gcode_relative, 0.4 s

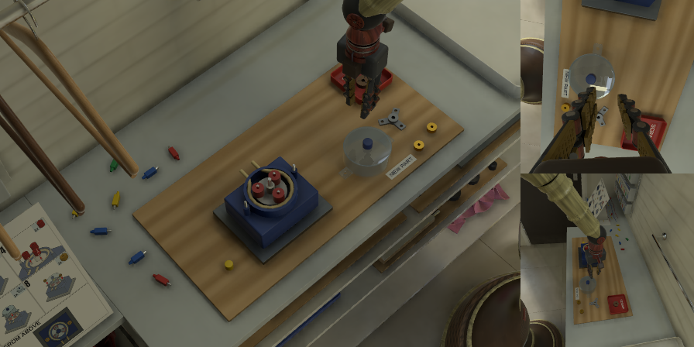R 574 108 174, -1 1 -100, 100 6 -1, 31. Camera -20 1000 1563, 39 -38 -84, -76 -64 -7

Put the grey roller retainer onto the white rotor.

G91 G1 X-16.4 Y-73.5 Z-46.2 A-0.2 B-0.3 C-6.5 S31.4
